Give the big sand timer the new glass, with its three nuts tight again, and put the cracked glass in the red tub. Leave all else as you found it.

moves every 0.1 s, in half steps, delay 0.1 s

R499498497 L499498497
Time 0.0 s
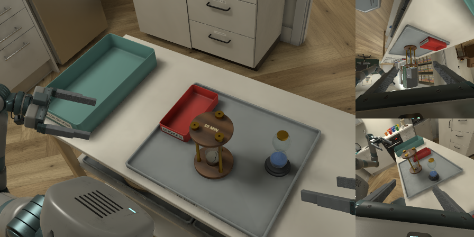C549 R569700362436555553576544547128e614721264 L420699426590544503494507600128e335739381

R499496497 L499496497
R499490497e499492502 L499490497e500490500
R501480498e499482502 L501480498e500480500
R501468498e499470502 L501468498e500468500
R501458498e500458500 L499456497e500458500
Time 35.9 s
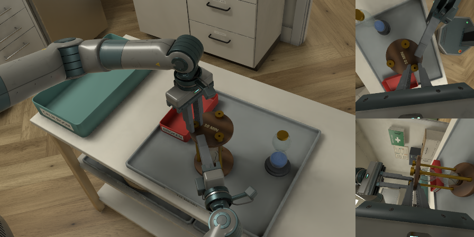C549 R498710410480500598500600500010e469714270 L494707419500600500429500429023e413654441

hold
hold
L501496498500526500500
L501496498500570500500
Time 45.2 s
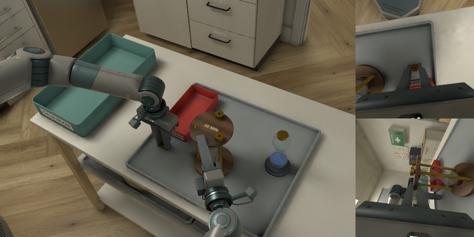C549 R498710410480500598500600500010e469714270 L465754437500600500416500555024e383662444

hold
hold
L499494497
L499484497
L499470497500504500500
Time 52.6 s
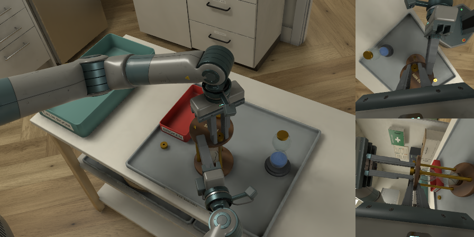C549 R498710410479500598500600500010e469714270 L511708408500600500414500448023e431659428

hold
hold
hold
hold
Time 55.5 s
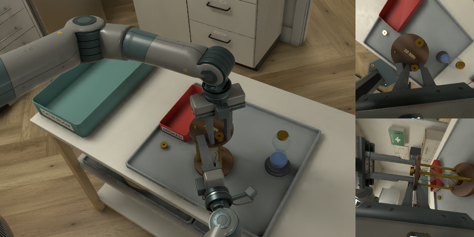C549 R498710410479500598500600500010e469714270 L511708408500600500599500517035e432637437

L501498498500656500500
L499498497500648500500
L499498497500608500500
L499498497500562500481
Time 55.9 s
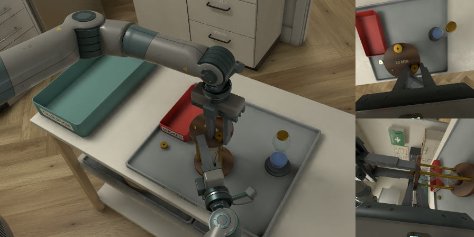C549 R498710410480500598500600500010e469714270 L512708408500600500579500438035e432634438

hold
L499498497
hold
L499498497502492501500
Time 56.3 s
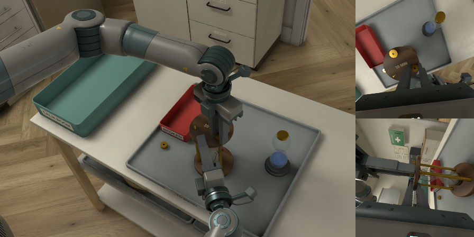C549 R498710410480500598500600500010e469714270 L511708408500600500566500425023e432633438

L499498497502452501500
L499498497500406500500
L499498497500370500500
L499498497500354500500
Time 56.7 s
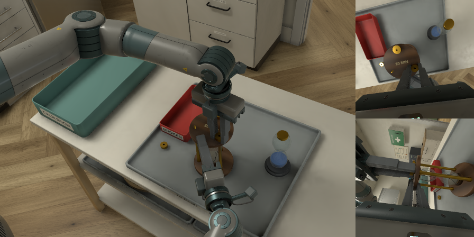C549 R498710410480500598500600500010e469714270 L511708408500600500585500448023e432634438

L499498497500348500500
L499498497500346500500
L499498497500344500500
L499496497500344500500
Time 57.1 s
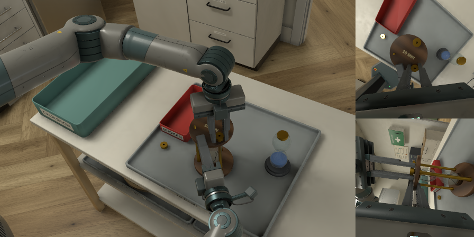C549 R498710410480500598500600500010e469714270 L511708408500600500596500527023e432637437

L499496497500344500500
L499496497500344500500
L499496497500344500500
L499496497500344500500
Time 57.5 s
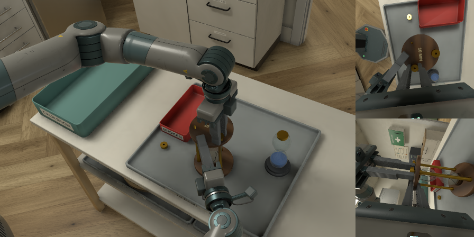C549 R498710410479500598500600500010e469714270 L511708408500600500542500591023e431640436

L499496497500344500500
L499496497500344500500
L499496497500344500500
L499496497500344500500
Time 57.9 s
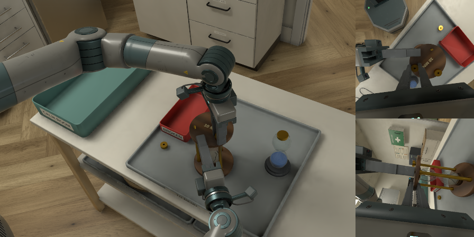C549 R498710410479500598500600500010e469714270 L511708408500600500459500591023e431644435

L499496497500344500500
L499496497500344500500
L499496497500344500500
L499496497500344500500
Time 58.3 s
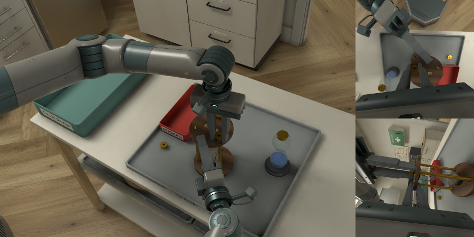C549 R498710410479500598500600500010e469714270 L511708408500600500404500529023e431648434

L499496497500344500500
L499496497500352500500
L499496497500392500500
L499496497500438500500
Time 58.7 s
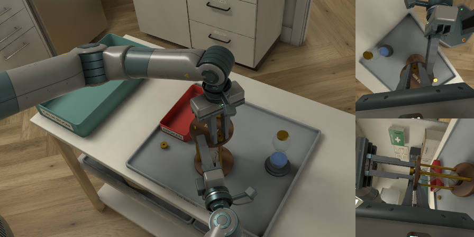C549 R498710410479500598500600500010e469714270 L511708408500600500414500448023e431653432

hold
hold
hold
hold
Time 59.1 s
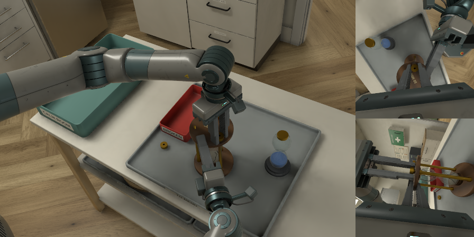C549 R498710410479500598500600500010e469714270 L511708408500600500425500434023e431655431

L499496497500500500512
hold
L499498497500508500500
L498500499500548500500
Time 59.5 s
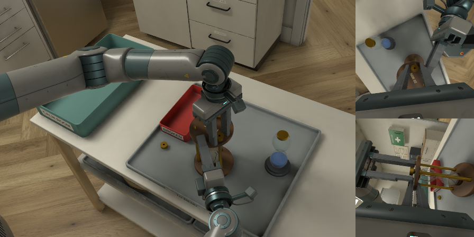C549 R498710410479500598500600500010e469714270 L511708408500600500425500434035e431655431

L498500499500594500500
L498498499500630500500
L499498497500646500500
L499496497500652500500
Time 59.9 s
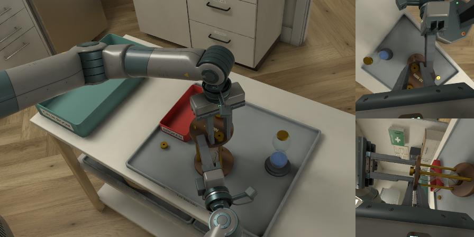C549 R498710410479500598500600500010e469714270 L511708408500600500403500477035e431652432

L499498497500654500500
L499498497500656500500
L499498497500656500500
L499496497500656500500
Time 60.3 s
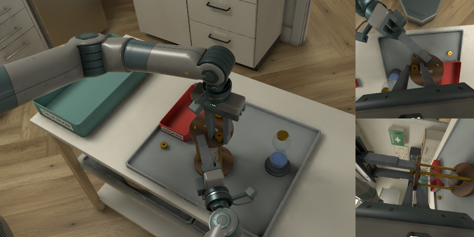C549 R498710410479500598500600500010e469714270 L511708408500600500419500558035e431647434

L499498497500656500500
L499498497500656500500
L501498498500656500500
L501498498500654500500
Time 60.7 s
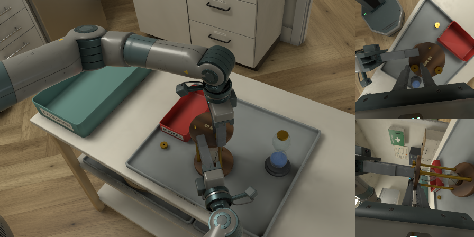C549 R498710410479500598500600500010e469714270 L511708408500600500491500600035e431643436

L499496497500654500500
L499498497498656499500
L499498497500656500500
L499498497500656500500
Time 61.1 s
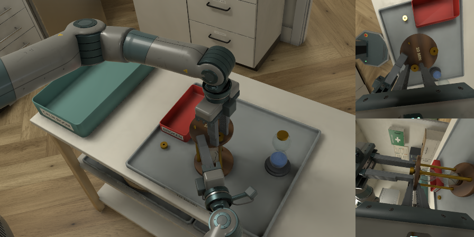C549 R498710410479500598500600500010e469714270 L511708408500600500569500572035e432639437

L499498497500656500500
L499496497500656500500
L501496498500656500500
L499498497500656500500
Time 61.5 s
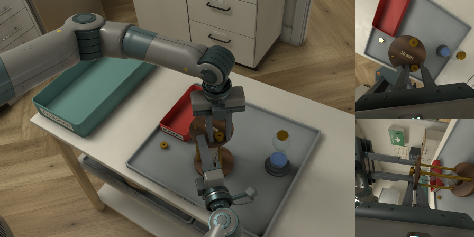C549 R498710410479500598500600500010e469714270 L512708408500600500600500495035e432635437

L499498497500648500500
L498498499500608500500
L498498499502562501481
hold
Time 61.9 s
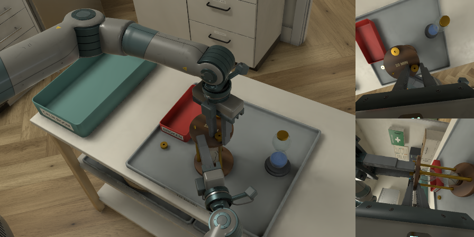C549 R498710410480500598500600500010e469714270 L511708408500600500571500429035e432633438

hold
hold
L499498497500492500500
L499498497500452500500
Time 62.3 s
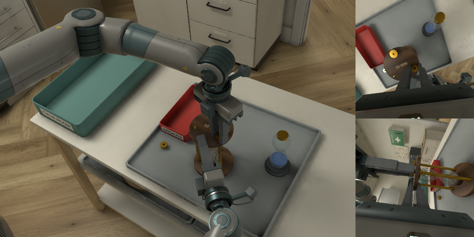C549 R498710410480500598500600500010e469714270 L512708408500600500566500425024e432633438

L499498497500406500500
L499498497500370500500
L499498497500354500500
L499498497500348500500
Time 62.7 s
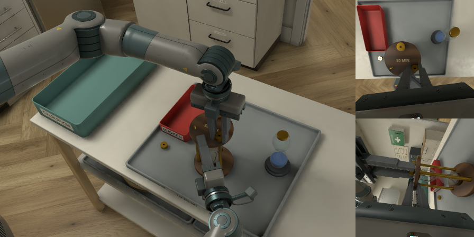C549 R498710410480500598500600500010e469714270 L511708408500600500594500465023e432634438

L499498497500346500500
L499498497500344500500
L499498497498344499500
L499498497498344499500
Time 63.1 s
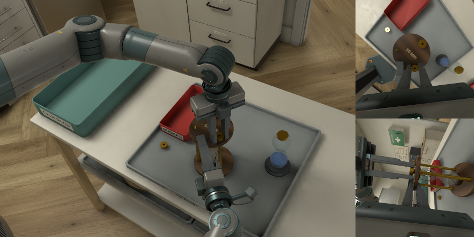C549 R498710410479500598500600500010e469714270 L511708408500600501588500547023e432637437

L499498497500344500500
L499498497500344500500
L501498498500344500500
L501498498500344500500
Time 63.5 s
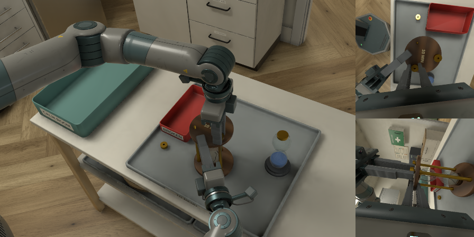C549 R498710410479500598500600500010e469714270 L511708408500600500522500598023e431640436

L501498498500344500500
L501498498501344498500
L501498498501344498500
L501498498500344500500
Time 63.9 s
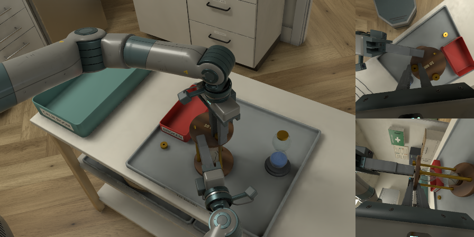C549 R498710410479500598500600500010e469714270 L511708408500600500441500581023e431644435

L501498498500344500500
L500498500500344500500
L500498500502344501500
L500498500502344501500
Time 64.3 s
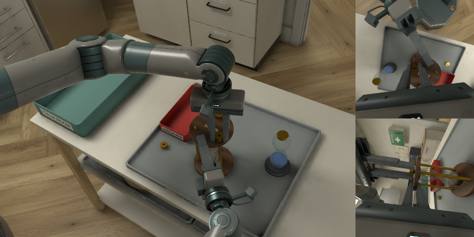C549 R498710410479500598500600500010e469714270 L511708408500600500400500508023e431649434

L498498499502352501500
L498498499500390500500
hold
hold
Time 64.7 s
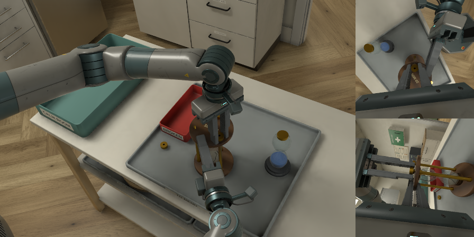C549 R498710410479500598500600500010e469714270 L512708408500600500421500439023e431653431

hold
hold
hold
L498498499500500500512
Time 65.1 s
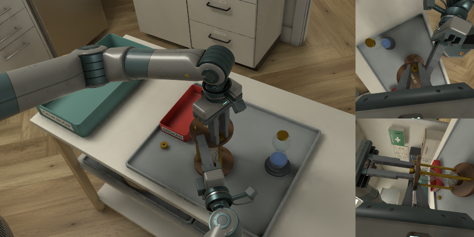C549 R498710410479500598500600500010e469714270 L512708408500600500425500434023e431654431

hold
hold
hold
L500498496500508500500
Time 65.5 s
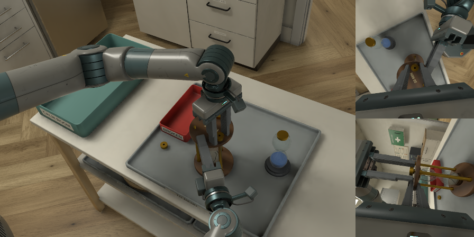C549 R498710410479500598500600500010e469714270 L511708408500600500425500433035e431654431

L500498496500548500500
L499498497502594501500
L499496497502628501500
L499496497500644500500
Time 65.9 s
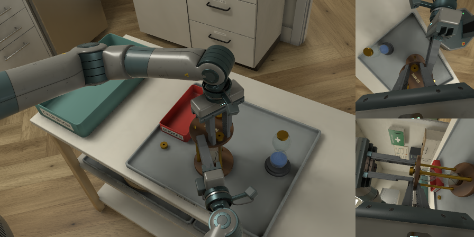C549 R498710410479500598500600500010e469714270 L511708408500600500409500458035e431653432

L499498497500650500500
L498498499500652500500
L498498499500654500500
L499498497500654500500
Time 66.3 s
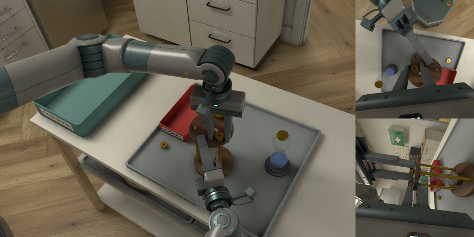C549 R498710410479500598500600500010e469714270 L511708408500600500407500538035e431648434

L499498497500654500500
L499498497500654500500
L499496497500654500500
L499498497500654500500
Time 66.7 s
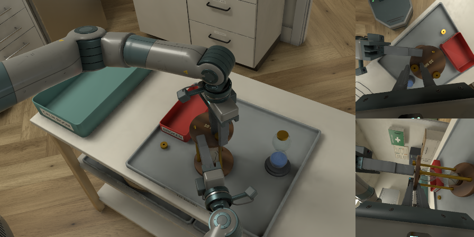C549 R498710410479500598500600500010e469714270 L511708408500600500467500594035e431643435

L501496498500654500500
L499498497500654500500
L499498497500654500500
L499498497500654500500
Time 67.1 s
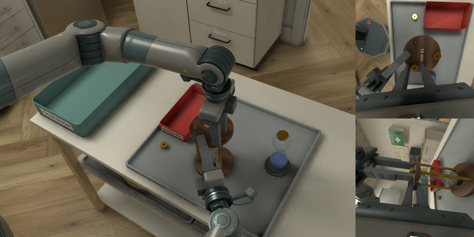C549 R498710410480500598500600500010e469714270 L511708408500600500549500587035e431639437

L499498497500654500500
L499498497499652502500
L498498499500652500500
L501496498500654500500
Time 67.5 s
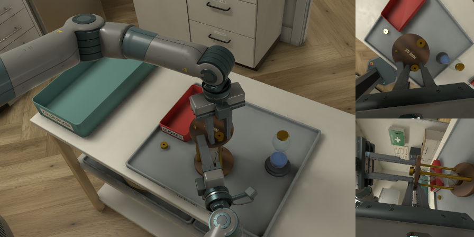C549 R498710410480500598500600500010e469714270 L511708408500600500598500521035e432636437

L499498497500654500500
L499498497500654500500
L499498497500654500500
L499498497502654501500
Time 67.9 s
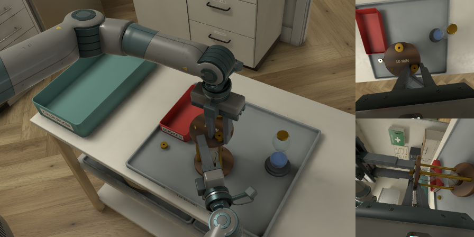C549 R498710410480500598500600500010e469714270 L511708408500600500581500441035e432633438

L499498497502654501500
L499498497500646500500
L499496497500606500500
L498496499500560500481
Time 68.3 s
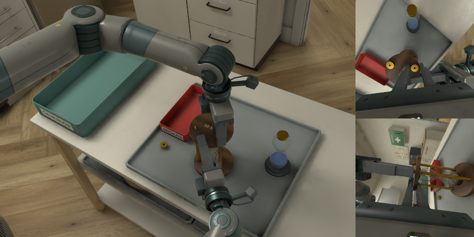C549 R498710410480500598500600500010e469714270 L511708408500600500512500401035e433631438

L498498499
hold
hold
L499498497500494500500
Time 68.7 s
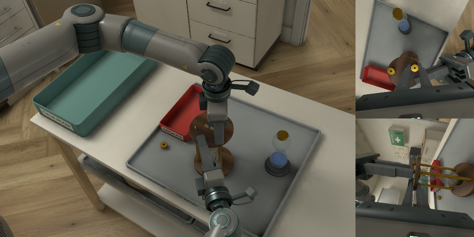C549 R498710410480500598500600500010e469714270 L511707408500600500494500400023e433630438

L499498497500454500500
L499498497500408500500
L499498497500372500500
L499498497500356500500
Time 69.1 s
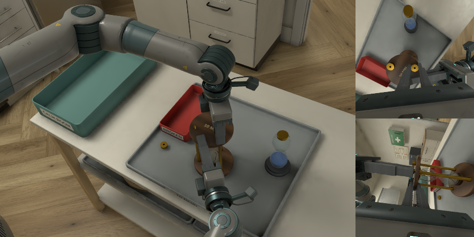C549 R498710410480500598500600500010e469714270 L511707408500600500523500403023e432631438

L499498497500350500500
L499498497500346500500
L499498497500346500500
L499498497500346500500
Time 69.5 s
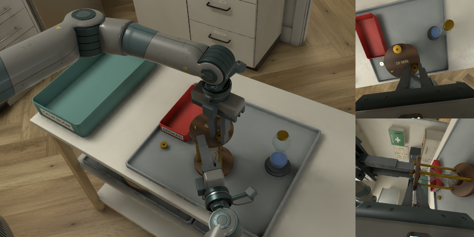C549 R498710410480500598500600500010e469714270 L511707408500600500587500450023e432633438

L499498497500346500500
L499498497500346500500
L499498497500346500500
L499498497500346500500
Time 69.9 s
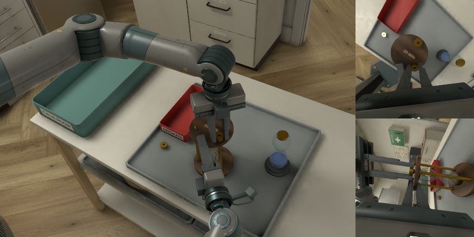C549 R498710410480500598500600500010e469714270 L511707408500600500595500532023e432636437

L499498497500346500500
L499498497500346500500
L499498497500346500500
L499498497500346500500
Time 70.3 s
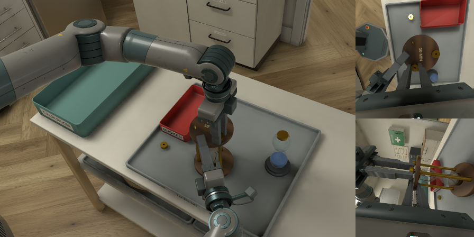C549 R498710410480500598500600500010e469714270 L511707408500600500539500592023e432639437

L499498497500346500500
L499498497500346500500
L499498497500346500500
L499498497500346500500
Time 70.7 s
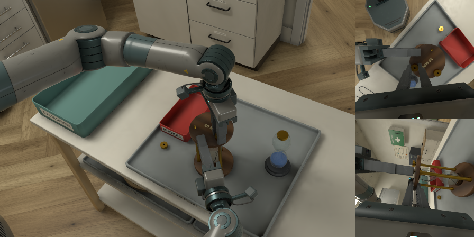C549 R498710410480500598500600500010e469714270 L511707408500600500457500590023e431643436

L499498497500346500500
L499498497500346500500
L499498497500346500500
L499498497500346500500
